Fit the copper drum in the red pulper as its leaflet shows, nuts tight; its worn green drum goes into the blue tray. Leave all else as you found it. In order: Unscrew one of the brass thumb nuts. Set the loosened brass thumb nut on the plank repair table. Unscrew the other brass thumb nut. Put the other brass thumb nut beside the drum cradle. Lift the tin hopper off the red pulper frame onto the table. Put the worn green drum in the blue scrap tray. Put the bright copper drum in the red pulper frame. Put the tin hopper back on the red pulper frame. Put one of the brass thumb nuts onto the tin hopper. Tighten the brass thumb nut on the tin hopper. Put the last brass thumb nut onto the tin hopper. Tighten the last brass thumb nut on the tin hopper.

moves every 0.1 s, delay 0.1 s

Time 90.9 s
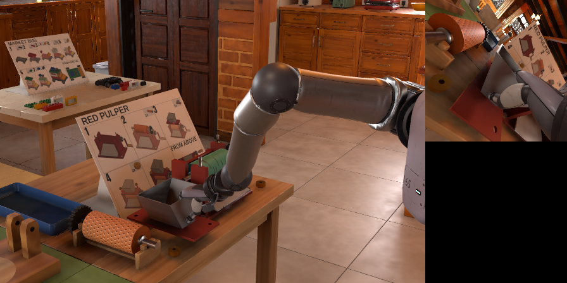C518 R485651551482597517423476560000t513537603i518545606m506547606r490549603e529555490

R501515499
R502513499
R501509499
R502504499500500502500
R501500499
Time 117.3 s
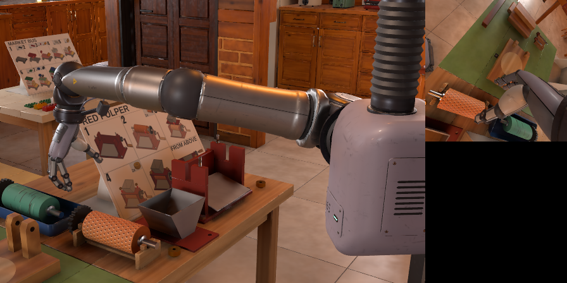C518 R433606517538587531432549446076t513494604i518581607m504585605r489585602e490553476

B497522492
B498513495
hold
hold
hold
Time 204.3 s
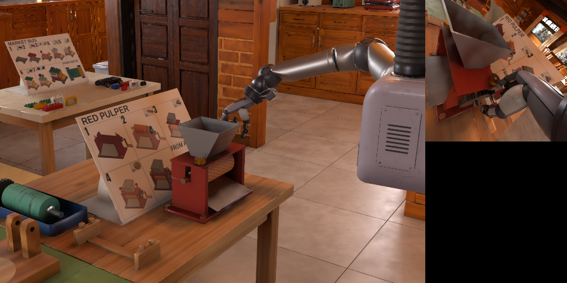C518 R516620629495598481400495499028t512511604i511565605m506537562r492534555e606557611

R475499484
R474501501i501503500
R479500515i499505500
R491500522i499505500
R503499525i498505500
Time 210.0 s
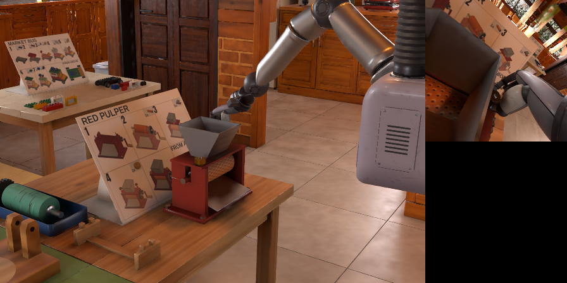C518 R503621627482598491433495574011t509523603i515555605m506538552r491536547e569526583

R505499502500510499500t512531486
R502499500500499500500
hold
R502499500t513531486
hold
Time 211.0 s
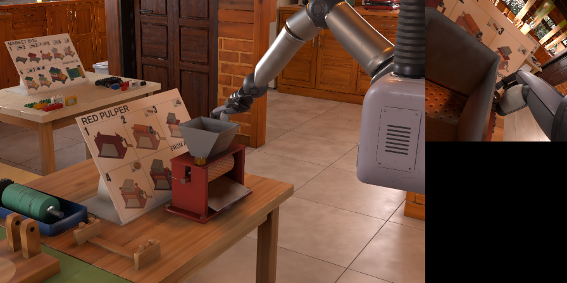C518 R503621627482598492434494575011t513523604i514554605m506538552r491536547e568526582

R501499499500500500500
hold
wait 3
Rt506517495i501484494
Rt501500500i500499500
Rt500499500i500501500
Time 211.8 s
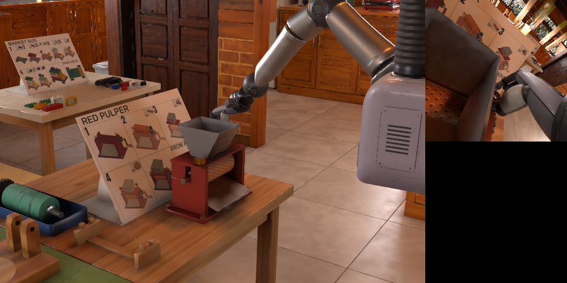C518 R503621627482598491434494575012t512522604i514555605m506538552r491536547e569526583

Rt501498500i501502500
Rt500497500i500503500
Rt501492500i500508500m500499502r500499502
Rt500487500i499516500m500499505r500499504
Rt500490500i498513499r500499504
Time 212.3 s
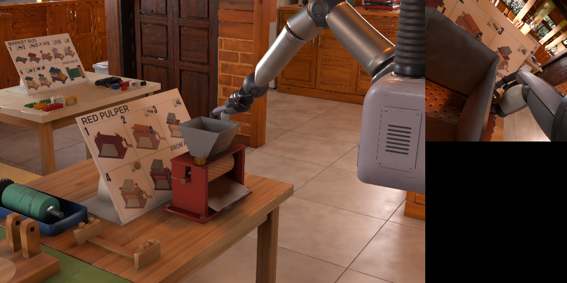C518 R503621628482598491434494575024t513514604i514564606m506537554r491536549e568526583

Ri499507499m499500505r500499505
Ri499501500m499500505r500499504
Rm500500505r500499504
hold
hold
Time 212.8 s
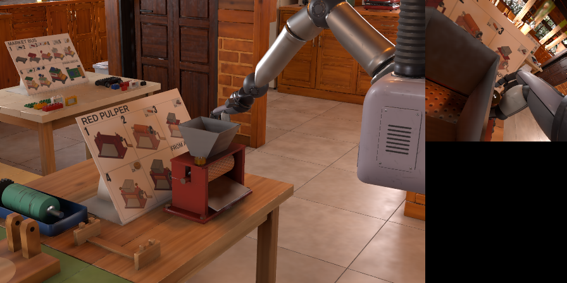C518 R503621627482598491434494575034t512508604i513571605m506537562r491534555e568526583

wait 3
R501493499500501500500
R504482500
R508467502
R511452503
R517444500
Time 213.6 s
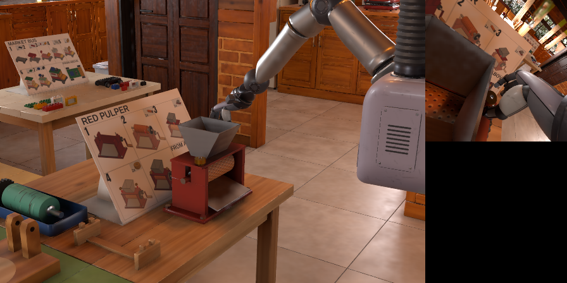C518 R504615628482598491435494576034t512508604i513571605m506537562r491534555e574521583

R526442494
R532446487
R536455483
R534465483
R529473485
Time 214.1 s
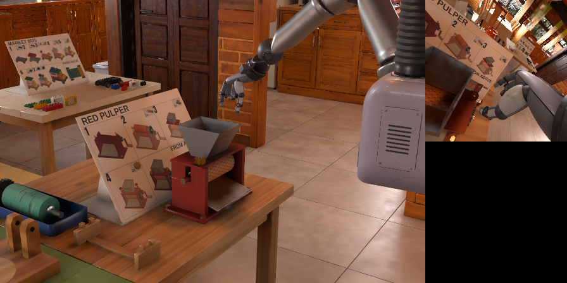C518 R515594625481598492435494576034t512508604i513571605m506537562r491534555e592509578

R521482488
R512489492
hold
hold
hold
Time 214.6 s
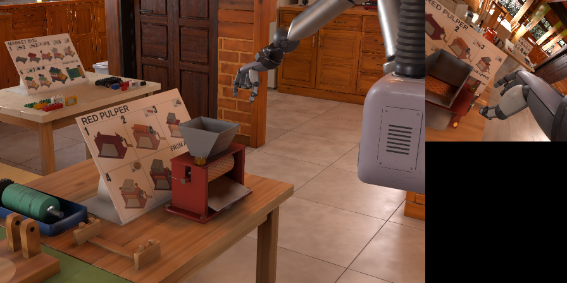C518 R522589622481598491435494576034t512508604i513571605m506537562r491534555e599506575

hold
hold
hold
hold
hold
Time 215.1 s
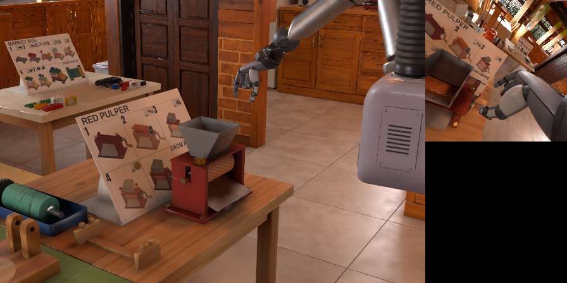C518 R522588622482598491435494576034t512508604i513571605m506537562r491534555e599506575

hold
hold
hold
hold
hold
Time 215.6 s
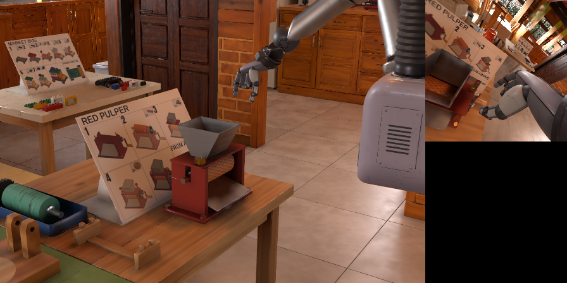C518 R522589622482598491435494576034t512508604i513571605m506537562r491534555e599506575

done
